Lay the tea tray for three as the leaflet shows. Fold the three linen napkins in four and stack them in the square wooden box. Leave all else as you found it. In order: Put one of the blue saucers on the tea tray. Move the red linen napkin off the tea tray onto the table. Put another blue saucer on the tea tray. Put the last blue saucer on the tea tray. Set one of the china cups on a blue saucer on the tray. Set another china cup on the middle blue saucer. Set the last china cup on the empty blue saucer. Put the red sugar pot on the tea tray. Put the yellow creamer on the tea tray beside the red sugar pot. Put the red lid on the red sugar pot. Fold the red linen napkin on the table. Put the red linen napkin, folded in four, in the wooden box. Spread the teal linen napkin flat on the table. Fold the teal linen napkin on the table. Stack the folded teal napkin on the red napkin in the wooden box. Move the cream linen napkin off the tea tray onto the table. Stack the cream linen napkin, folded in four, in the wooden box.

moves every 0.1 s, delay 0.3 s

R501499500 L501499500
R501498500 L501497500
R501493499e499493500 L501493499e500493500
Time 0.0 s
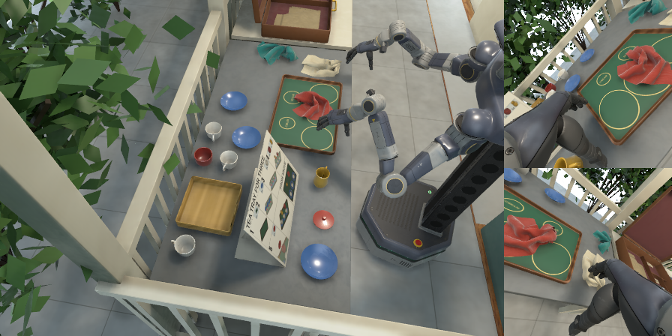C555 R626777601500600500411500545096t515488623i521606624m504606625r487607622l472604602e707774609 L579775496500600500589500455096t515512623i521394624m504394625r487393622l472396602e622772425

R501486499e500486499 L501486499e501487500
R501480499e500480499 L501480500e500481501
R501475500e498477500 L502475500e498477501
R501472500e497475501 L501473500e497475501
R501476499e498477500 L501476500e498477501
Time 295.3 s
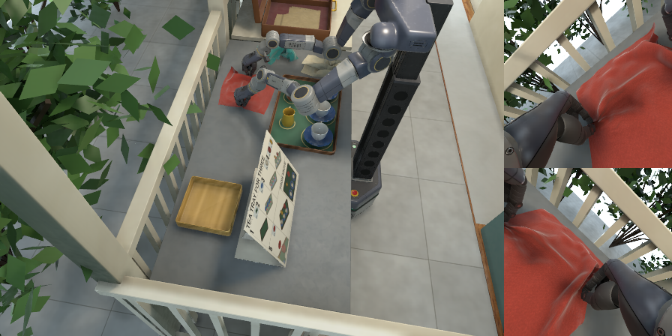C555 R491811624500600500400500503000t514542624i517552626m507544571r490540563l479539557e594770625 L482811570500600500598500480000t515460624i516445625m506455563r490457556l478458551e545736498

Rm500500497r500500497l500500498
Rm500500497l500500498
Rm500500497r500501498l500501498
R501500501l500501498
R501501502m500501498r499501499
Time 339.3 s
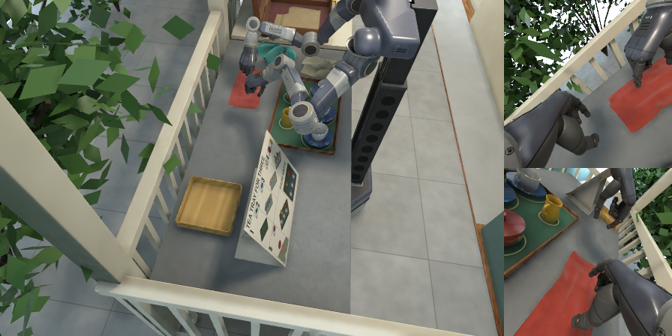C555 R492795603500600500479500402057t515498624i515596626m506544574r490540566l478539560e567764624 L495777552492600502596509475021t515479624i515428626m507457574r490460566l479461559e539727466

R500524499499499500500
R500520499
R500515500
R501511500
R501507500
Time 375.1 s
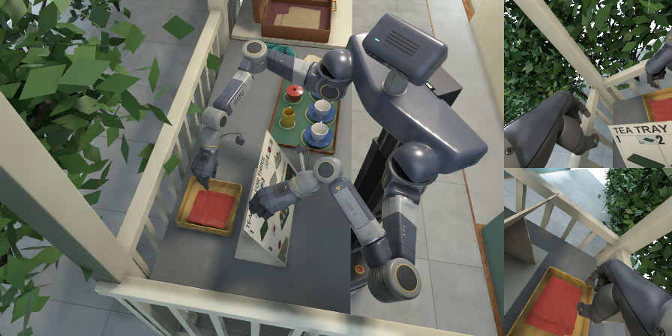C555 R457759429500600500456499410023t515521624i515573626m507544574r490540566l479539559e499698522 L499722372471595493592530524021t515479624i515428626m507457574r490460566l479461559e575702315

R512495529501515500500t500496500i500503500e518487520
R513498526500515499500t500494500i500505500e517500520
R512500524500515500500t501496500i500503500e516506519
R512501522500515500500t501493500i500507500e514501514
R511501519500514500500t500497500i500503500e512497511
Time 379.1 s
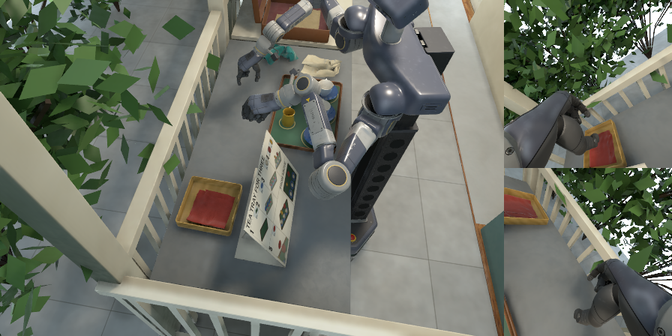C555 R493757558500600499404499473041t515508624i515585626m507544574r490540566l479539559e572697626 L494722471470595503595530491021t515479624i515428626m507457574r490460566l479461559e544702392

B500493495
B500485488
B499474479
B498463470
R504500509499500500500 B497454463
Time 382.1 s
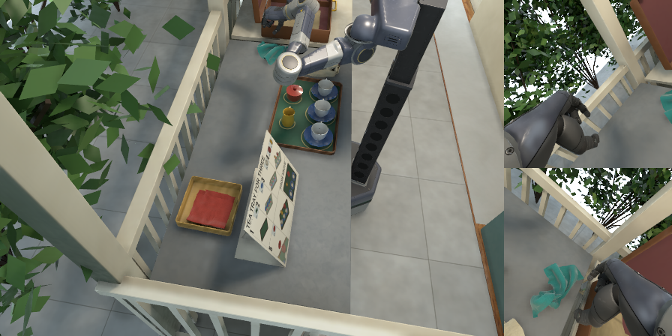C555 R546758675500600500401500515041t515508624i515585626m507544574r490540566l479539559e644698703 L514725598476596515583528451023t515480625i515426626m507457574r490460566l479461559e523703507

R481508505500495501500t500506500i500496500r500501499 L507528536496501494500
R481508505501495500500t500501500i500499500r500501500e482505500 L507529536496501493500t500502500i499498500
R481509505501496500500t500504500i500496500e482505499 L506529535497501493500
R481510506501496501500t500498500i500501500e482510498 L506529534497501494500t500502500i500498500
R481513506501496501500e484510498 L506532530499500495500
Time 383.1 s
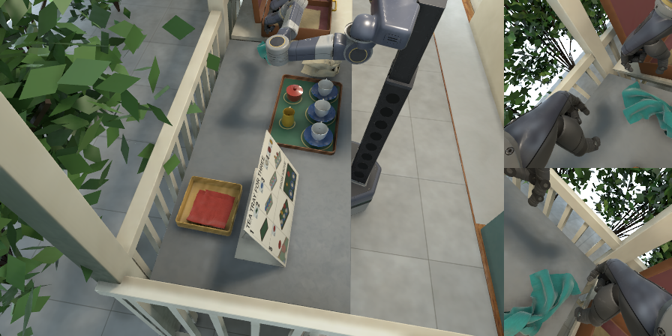C555 R524772683500600502400500498038t515511624i515583626m507544574r490541566l479539559e626708702 L521761636500600504585502447031t515485625i515422626m506457574r490460566l479461559e520715543

R484524507502499501500 L503541513504499497500t500501500e508522507
R486522506502499500500 L503537512504499497500e508520507
R489516504502499500500 L502528509503499498500
R493510502 L502517505502499499500
R497503500501500501500 L501507501
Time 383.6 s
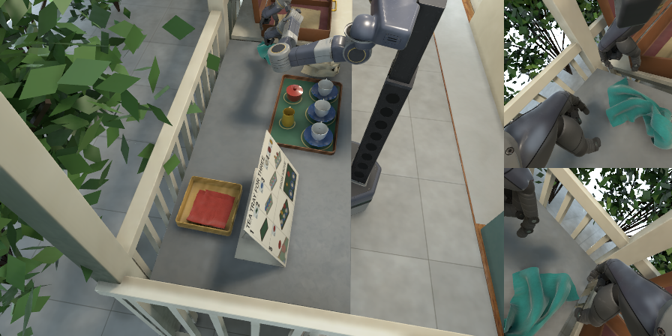C555 R516785688500600505400500496038t515511624i515583626m507544574r490541566l479539559e616716698 L522782644506599509586499449032t515486625i515420626m506457574r490460566l479461559e525728548

R500500499 L501502499501500500500
hold
L501499499
Rt500502500
R501500499501498500500t500501500 L499500501
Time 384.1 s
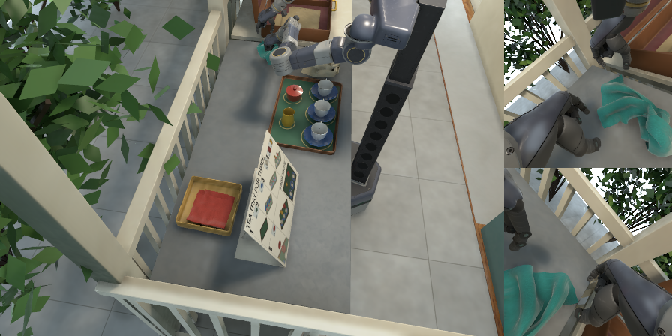C555 R513789689499600507400500496038t515511624i515583626m507544574r490541566l479539559e614718697 L523789646508599512586499450033t515486625i515420626m506457574r490460566l479461559e526731548

R501502499502495500500 L498502503500501500500i500501500
R501505500502491501500t500505500i500496500r500500499 L496505505500503500500
R501507500503487502500t500503500i500497500r500499500 L494508508500504500500t500498500i500502500
R502508501504485502500t500503500i500497500 L493509510501505500500t500499500i500501500
R502509501504484502500t500508499i500493499m500500497r500500498l500500498 L492509511501505501500t500499500i500502500
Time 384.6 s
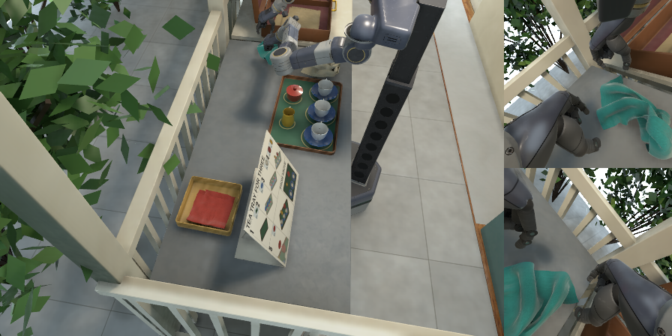C555 R513791690498600509401499485034t515514624i515581626m507544574r490541566l479539559e614720697 L521791648508599512585499447032t515486625i515420626m506457574r490460566l479461559e526731550

R502510500503484502500t500501500i500498500m500499500r500501500l500500501 L492509511501505501500i500500499
R502510501504484501500t500505500i500494500m500500499r500500499l501500500e497512494 L492509510501505500500t500499500i500502500e502498510
R502510501504484501500t500500501i500498500m500500502r500500501l500500501e495511494 L493510510500504500500i499500500
R502511500503485502500t500499500i500499500e495511494 L493511509500504501500i500501500
R501513500503488502500t500499500r500500501e495513493 L495514507501504501500i500499500
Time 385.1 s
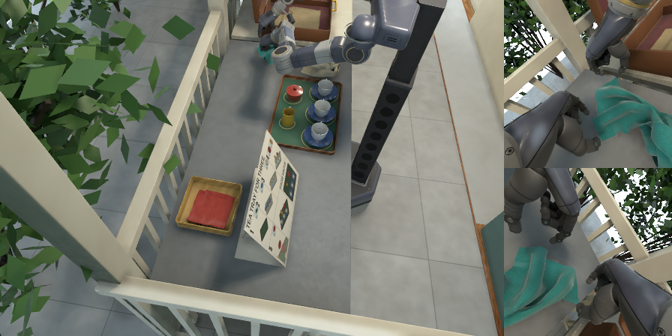C555 R513796691492599514409498459027t515518624i515576625m507543573r490541565l479539559e615727695 L517796654509599512580500440030t515485625i515422625m506457574r490460566l479461559e528732554

R501515500503492501500e494513492 L496515504i501500500
R501518499501496500500e493512491 L499517501500501500500
R501518498500498500500 L500518499
R501515498 L501517499
R501512499 L501512499i499500500
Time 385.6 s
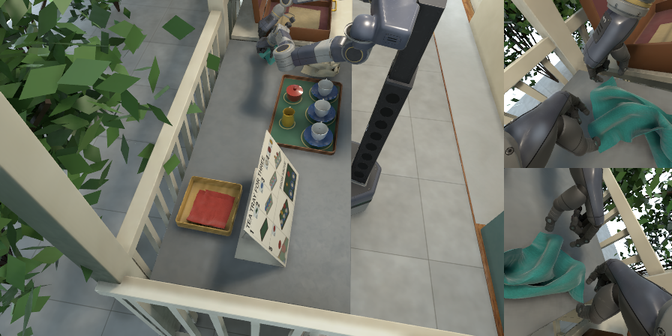C555 R513805691487598516418499442026t515518624i515575625m507544574r490540566l478539559e614733692 L514805658509599511576500436030t515484625i515422625m506457574r490460566l479461559e530734558

R501507499 L501507499
R501503499 L501504499
R500500499
hold
hold
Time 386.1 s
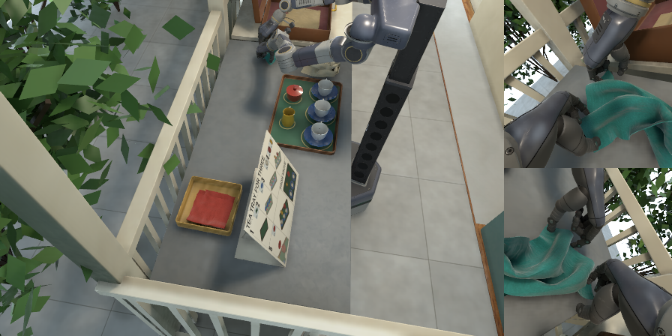C555 R513811691487598516419499442026t515518624i515575625m507544574r490540566l478539559e612737689 L515811659509599511576500435030t515484625i515422625m506457574r490460566l479461559e533737560

hold
R501499499
Lt500500499
L500499498
hold
hold
Lt500500501
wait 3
R501500498i500499500 L501500498t500499500i500501500
R500500498t500505499i500495499m500500499r500500499l501500500 Lt500495499i501505499
R499500498t500503500i500496500m499500500r500500501 Lt500490499i501510499m500500497r500500497l500500498
R499499498t500503500i500497500r500500499 Lt500489498i501510498
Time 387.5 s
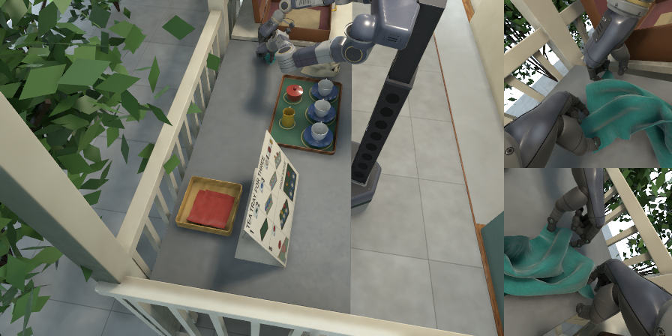C555 R513811691487598516419499442026t515518624i515575625m507544574r490540566l478539559e612737689 L515811658509599511576500435029t515484625i515422625m506457574r490460566l479461559e533737559

R500499498t500506499i501494499m500500498r500500498l500500498 Lt501491499i501508499m500500497r500500497l501500497
R500499498t500499500i500499500m500500501r499500500l500499500 Lt501493499i501506499m500500497r500500497
R499499497t500503500i500496500m501500500r499500500 Lt500495499i500505500m500500497l501499498
Rt499500501i499500501m500500502r500500501l500500501 Lt500495500i500504500m500500497r500500497l500500498
R499499498t500502500i500499500 Lt500496500i500504500m500500497r500500497l500500498
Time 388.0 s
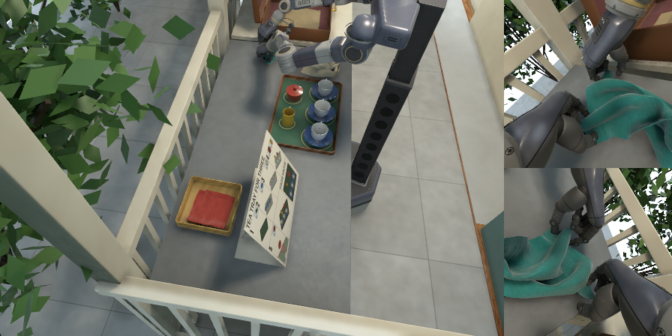C555 R513811691487598516419499442017t515524624i516569625m506544573r490540565l479539558e612737689 L515811658509599511576500435012t516472623i516434624m507457570r490460563l479461557e533737559

R499499498t500507499i500494499m500500498r501500499l500501499 Lt500496499i500504499m500500497l500500498
R499499497i501493499m500500497r500500497l501500497 Lt500496499i500505499m500500497r500499497l500499498
Rt501508499i501492498m500500497l501500497 Lt500496499m500499498l500499498
R500499498t501507499i501493498m500500497r500500497l501501497 Lm500499498
R499499498i500494499m500500497r500500497l501501498 Lt500498500i500502500m500499499r500499499l500499499
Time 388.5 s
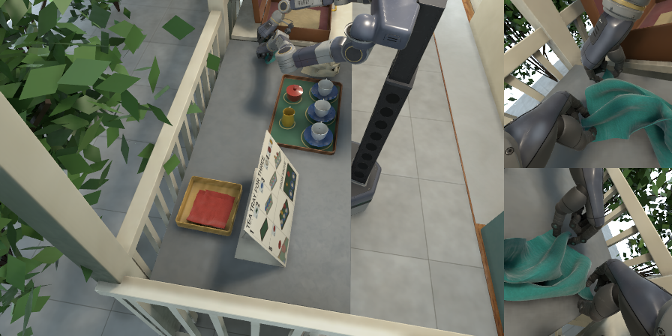C555 R512811690487598516419499442010t515529623i516564625m506543572r490540564l479539558e611737688 L515811658509599511576500435001t516465622i516441623m507457565r490460558l479460553e533737559

R499499497t500504499m500500497l500500498 Lt500498500i500502500m500499499l500499499
Rt500503499i500497499m500500497r500500497l500500498 Li500502500r499498499
Rt500504499i501497499m500500497l500500498 Lt500498500i500503500
Rt499495502i499505502m500500507r500500506l500499505 Lt500498500
Rt499498501i499502501m500500506r500500505l500499505 Lt500497500i501503500
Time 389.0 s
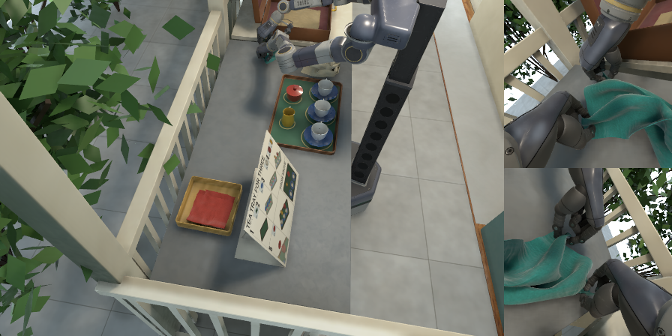C555 R511811690487598516419499442000t516537622i516556623m507543568r490540560l479540554e610737688 L515811658509599511576500435000t516462622i516444623m507455563r490458556l478458551e533737559

Rt500503500i500497500m500501501r500501501l500500501 Lt500498500i500502500
Rt499497501i499503501m500500502r500500502l500500502 Lt499500500i500501500m500500501
Rm500500502 Lt499501500i499499500m500500502r500500502l501501501
Rt500500502i500500502m499500504r500500503 L500500499t500499500i500501500m500501503r500501503l501501502
Rt500503501i500497501 Lt501495499i501505499m500500502r500500501
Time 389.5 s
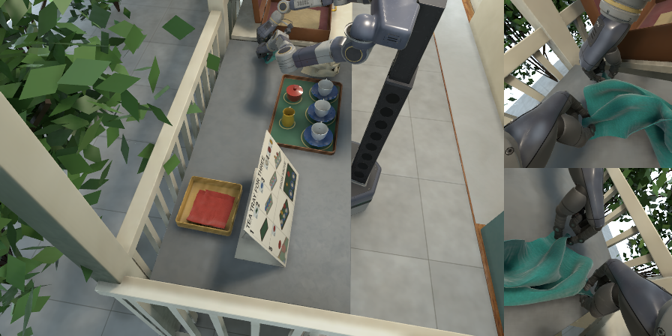C555 R511811690487598516419499442000t516537623i516556624m507544571r490540563l478539557e610737688 L515811658509599511576500435000t516461623i516445624m507455563r490457556l478458551e533737559

Rt500505500i500495500 Lm500500499l500499500
Rt500506499i501493499 Li501505498r500499498l500499499
Rt500506500i501494499 Lt500494499i500506498
Ri501494499 Ll500500499
Rt500505500i501494499
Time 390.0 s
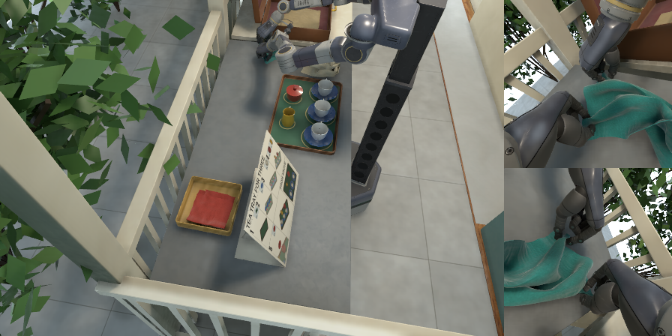C555 R511811690487598516419499442000t515537624i516556626m506544575r490540566l478539559e610737688 L514811658509599511576500436000t516461623i517446624m507455564r490458558l478459552e533737559

Rt500507499 Lt500494498i501507498m500499499
Rt501505499i501495499
Rt501510497i501491497m500500498r500500499l501500499 Lt500493498
Rt501514495i502486495m501500497r500500497l501500497 Lr500499499
hold
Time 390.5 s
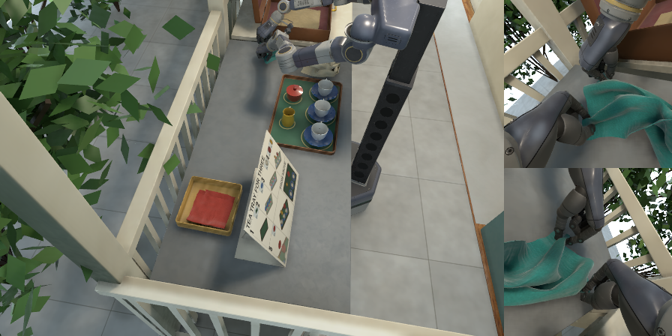C555 R511811690487598516419499442000t515541625i516554626m506544574r490540566l479539559e610737688 L514811658509599511576500435000t515460623i516446625m507455563r490457556l478458551e533737559

Rm500500497r500500497l501500497 Li502508497
Rm500500497r500500497l501500497
Rm500500497 Li501508497
Rm500500497r500500497l500500498
Rm500500497r499500497l500500498
Rm500500497
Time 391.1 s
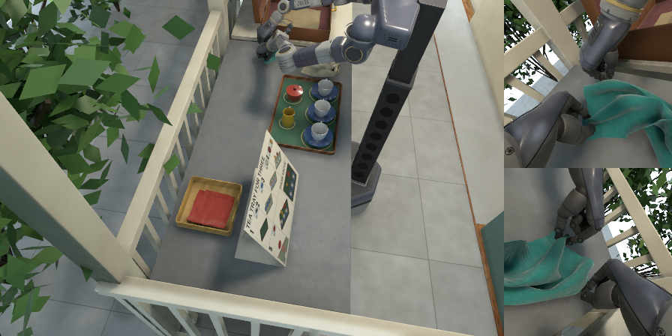C555 R511811690487598516419499442000t514541625i516553626m506544569r491540561l480539554e610737688 L514811658509599511576500435000t515460624i517446625m507455563r490457556l478458551e533737560

R500499499m500500497r500501498l500501498 L501499498
R500497499m500500497 L500497498
R500494499m500501498l500501499 L500495498
R501490498t501511496i502488496m500501498r499501499l500501499 L500491498
R501488498t501508497i501491497m500501500r499502499l500501500 L500488497
R500487498t501507498i501492498m500500502r499502501l500501501 L499487496
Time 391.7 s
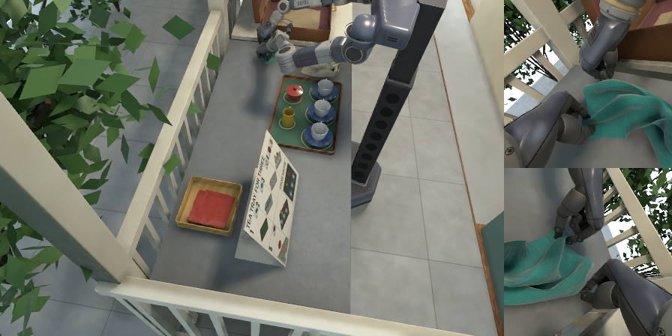C555 R511810690487598516419499442000t514541625i516553626m506544564r491540557l479540552e610737688 L514810658509599511576500435000t515460624i516446625m507455563r490457556l478458551e532736559

R500486497m500499503r500501502l500500502e497490505 L498486495500501500500
R499485495499501499500m500499503r500500502e497489505 L497485492500502500500e493491492
R499483494498502498500r500499502l501499502 L495483489499503500500
R499481492498502498500 L493482487499505501500
R499480492497502498500m500500501 L493481486499506501500
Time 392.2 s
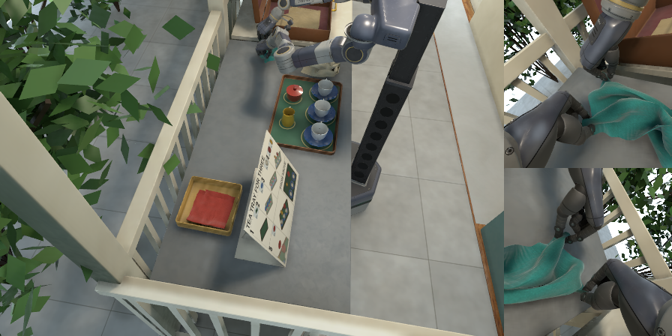C555 R511804689487598516419499442000t514539625i516552626m506544566r490542558l478541553e611732691 L513804656509599511576500435000t515460624i516446625m507455563r490457556l478458551e529734555

R499480491497502498500 L492481484499506501500
R499480491497502498500 L492480484499506501500
R499480491497503498500 L492480485498506501500e493487486
R499481491497503497500 L492481485498505501500e493486488
R499482492497502497500 L492482486499505501500e494488488
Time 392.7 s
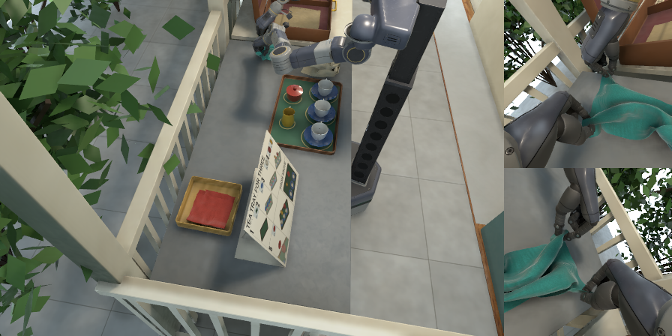C555 R510794685491599511416499445000t514539625i516552626m506544567r490541560l479540554e610727693 L509794649508599508569501428000t515460624i516446625m507455563r490457556l478458551e525728547

R499484493 L494485488499505501500
R500488495499501499500 L496489491
R501493496499501499500e497494500 L498493495499502500500
L500497498
L501499499500500500500
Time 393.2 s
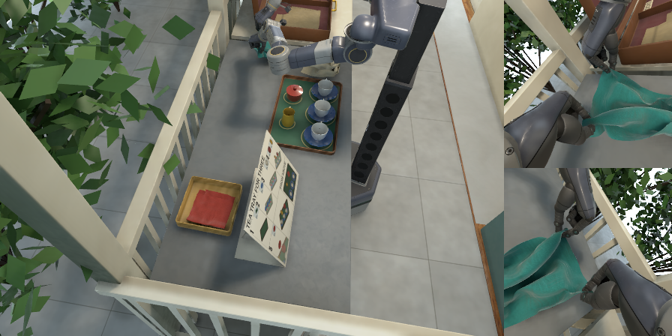C555 R509785681496600507414500449000t515539625i516552626m506544567r490541560l479540554e609722694 L504785642506600505562500421000t515460624i516446625m507455563r490457556l478458551e522723540

hold
hold
hold
hold
hold
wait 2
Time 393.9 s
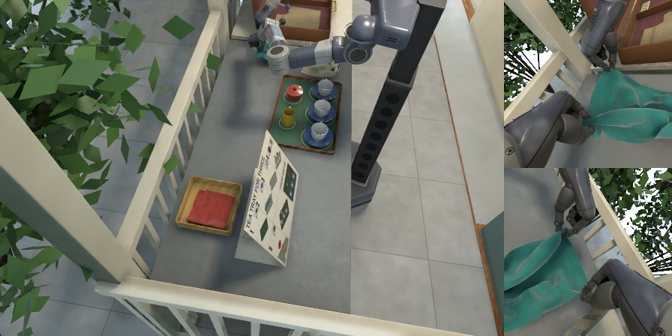C555 R509784681496600506414500449000t515539625i516552626m506544567r490541560l479540554e608721694 L504784642507600504561499421000t515460624i516446625m507455563r490457556l478458551e522722540

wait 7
R501495497500501501500 L500495497500500501500
R502490495499502501500 L499490494501501502500
R503483493498503501500 L497483491501501502500
R503477491497504501500 L496477488501501503500
R503473489497505502500e505486505 L495473487501502504500e496485485
R503471488497506502500e505485505 L495471486501502504500
R503471488497506502500e506484505 L495471486501502504500
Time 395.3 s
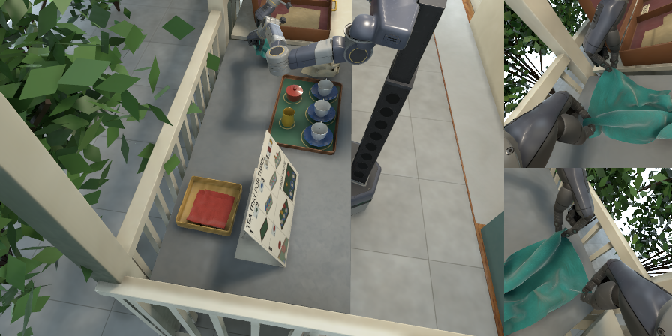C555 R509777678495600503412497453000t515539625i516552626m506544567r490541560l479540554e611718696 L502778638503600506560502420000t515460624i516446625m507455563r490457556l478458551e521720535

R503471489497505502500 L495471486502502503500
R503471489497505502500 L495471486502502503500
R502471488497505502500 L495471486502502504500
R500471490497505503500 L493471488502502504500
R499471490497506504500e502484502 L492471489503502503500e501487488
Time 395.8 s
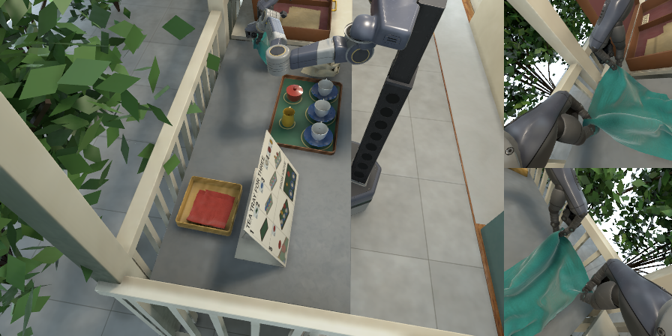C555 R510760671490600498407490464000t515539626i516552626m506544567r490541560l479540554e615710699 L499760631496599509556510418000t515460624i516446625m507455563r490457556l478458551e519712526

R498470491498506504500e501482501 L490470490504502502500
R497470491499505504500e500483500 L490470491504502502500e501492493
R496471491499505505500e501484500 L490471491504502503500e502495489
R496472492499505505500e500485499 L490472491504502503500e503492489
R497472492498505505500 L490472491504502503500
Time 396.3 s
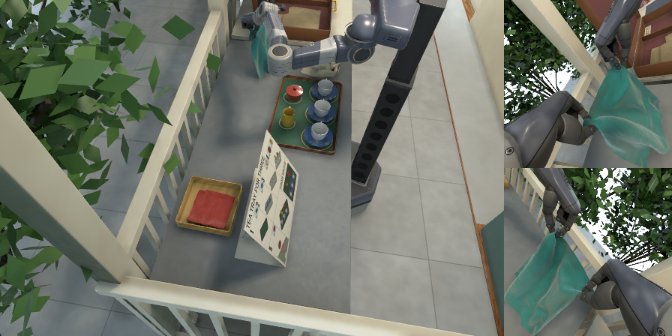C555 R509746667484599496405483473000t515539626i516552626m506544567r490541560l479540554e616701700 L493746626491598515553517417000t515460624i516446625m507455563r490457556l478458551e520706518

R498475492498505504500 L491475492504502502500
R498481495499503503500 L494481494503501501500
R499487496500502502500 L496488497502501501500
L498494498
R501498499
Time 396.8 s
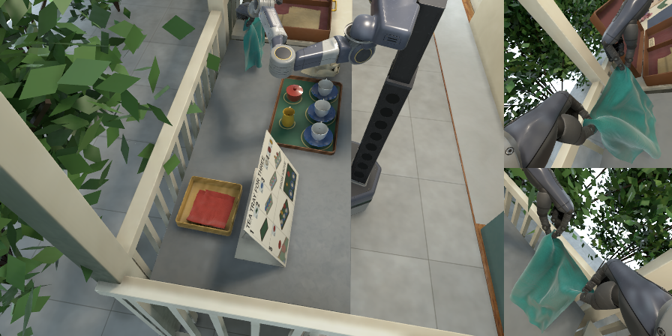C555 R506732663475597495405474483000t515539626i516552626m506544567r490541560l479540554e617693699 L488732622487597522549526417000t514460624i516446625m507455563r490457556l478458551e521703513

hold
hold
hold
hold
R501500500 L502499500
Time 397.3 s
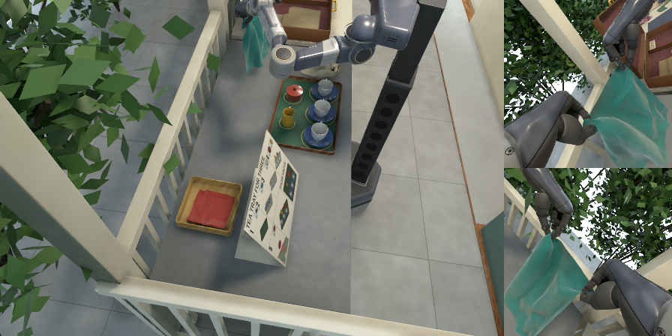C555 R506731663475597495405474483000t515539626i516552626m506544567r490541560l479540554e617692699 L487731622487596523548526417000t514460624i516446625m507455563r490457556l478458551e521703512

hold
hold
L501500500
hold
hold
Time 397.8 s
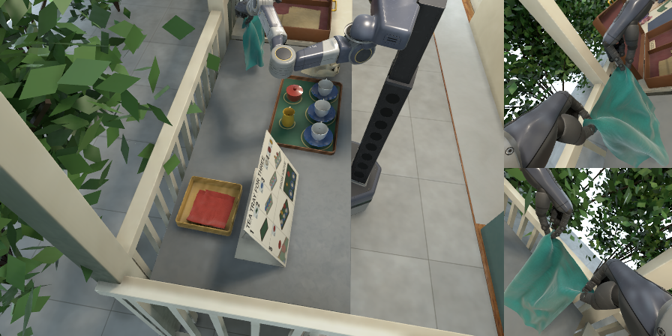C555 R506731663475597495405474483000t515539626i516552626m506544567r490541560l479540554e617693699 L487731622487596523548526416000t514460624i516446625m507455563r490457556l478458551e521703512

L501499499 B500500502
B501501512
B503502528
B506503545
B507503556
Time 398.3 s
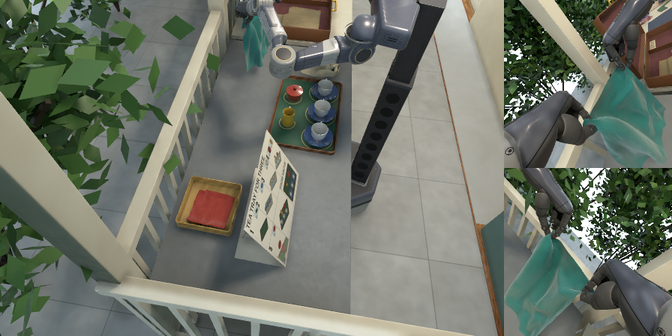C555 R504731660475597495405474481000t515539626i516552626m506544567r490541560l479540554e615693699 L486731619486597522550526418000t514460624i516446625m507455563r490457556l478458551e522703511

B507503559
B506503554
R504498500 B505503543
B503502526
hold
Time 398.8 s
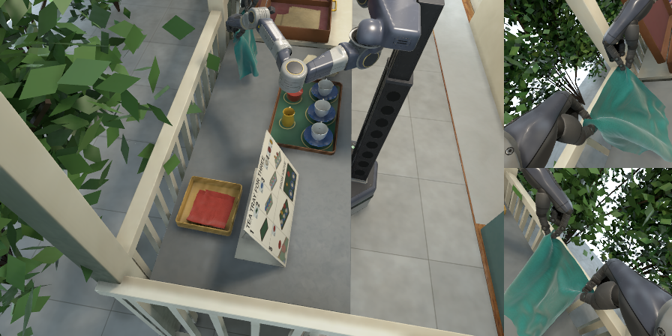C555 R485731634476597490410474464000t515539626i516552626m506544567r490541560l479540554e586693692 L475731590483597520565526429000t514460623i516446625m507455563r490457556l478458551e532703490

hold
hold
hold
hold
hold
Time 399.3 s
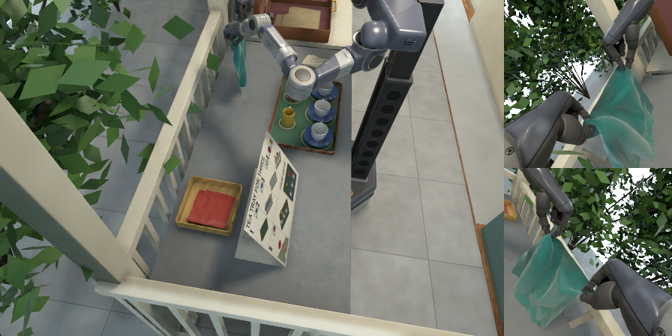C555 R482731627477597489412474460000t515539626i516552626m506544567r490541560l479540554e580692690 L475731583482596519568526432000t514460623i516446625m507455563r490457556l478458551e536703485

hold
hold
hold
hold
hold
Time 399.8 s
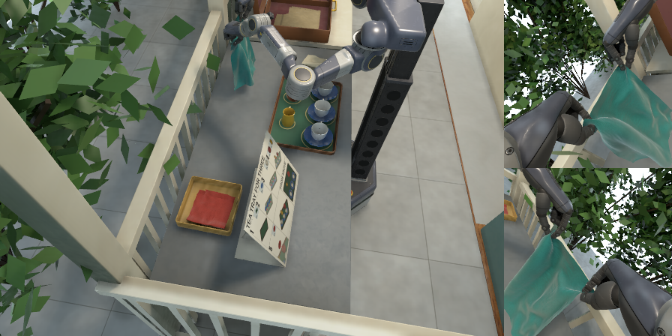C555 R482731627477597489412474460000t515539626i516552626m506544567r490541560l479540554e580693690 L474731583482596519568526432000t514460623i516446625m507455563r490457556l478458551e535703485

hold
hold
hold
hold
hold
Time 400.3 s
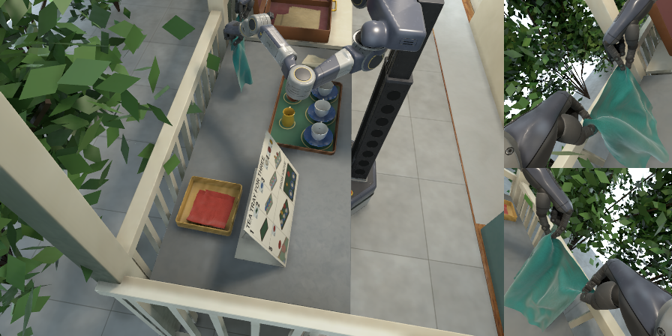C555 R482731627477597489412474460000t515539626i516552626m506544567r490541560l479540554e580693690 L474731583482596519568526432000t514460623i516446625m507455563r490457556l478458551e535703485

hold
hold
hold
hold
hold
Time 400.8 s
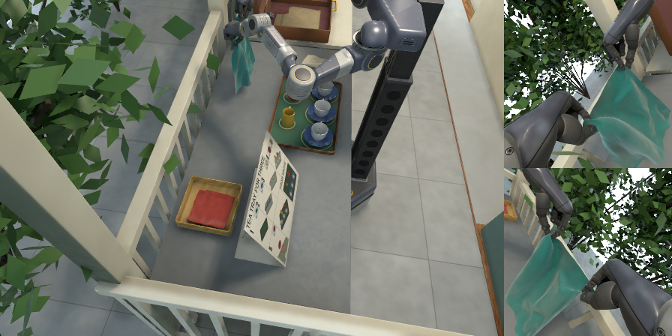C555 R482731627477597489412474460000t515539626i516552626m506544567r490541560l479540554e580693690 L474731583482596519568526432000t514460623i516446625m507455563r490457556l478458551e535703485

hold
hold
hold
hold
hold
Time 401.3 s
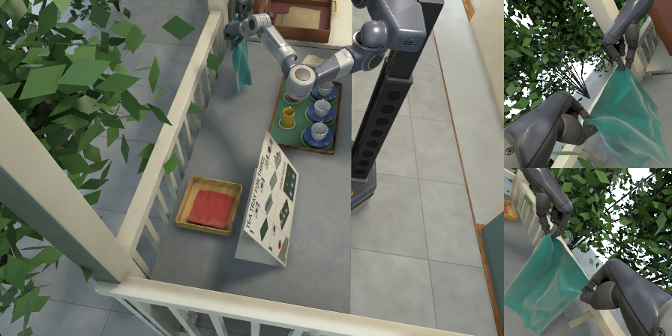C555 R482731627477597489412474460000t515539626i516552626m506544567r490541560l479540554e580693690 L474731583482596519568526432000t514460623i516446625m507455563r490457556l478458551e535703485

hold
hold
hold
hold
hold
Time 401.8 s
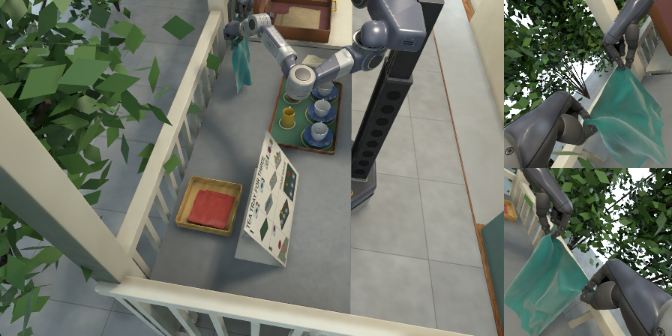C555 R482731627477597489412474460000t514539626i516552626m506544567r490541560l479540554e580693690 L474731583482596519568526432000t514460623i516446625m507455563r490457556l478458551e535703485

hold
hold
hold
hold
hold
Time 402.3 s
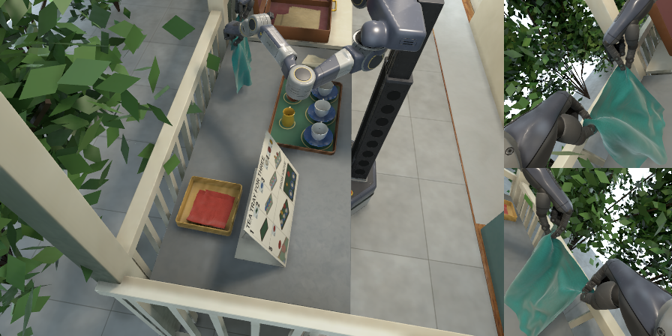C555 R482731627477597489412474460000t514539626i516552626m506544567r490541560l479540554e580693690 L474731583482596519568526432000t514460623i516446625m507455563r490457556l478458551e535703485

hold
hold
hold
hold
hold
